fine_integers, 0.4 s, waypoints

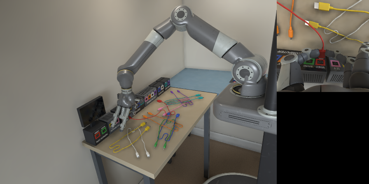R 615 245 49, 8 3 -100, -16 99 2, 14, tips 0 -22 156, 30 121 160, 0 16 159, -30 121 161. Base. Camera -143 940 653, 63 -67 -40, -76 -64 -13
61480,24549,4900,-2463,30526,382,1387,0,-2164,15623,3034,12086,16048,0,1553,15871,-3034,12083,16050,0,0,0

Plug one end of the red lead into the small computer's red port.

63042,24556,4900,-3069,30480,395,22,0,-379,14612,3034,12228,15906,0,-1396,13858,-3034,12226,15907,-2,0,2
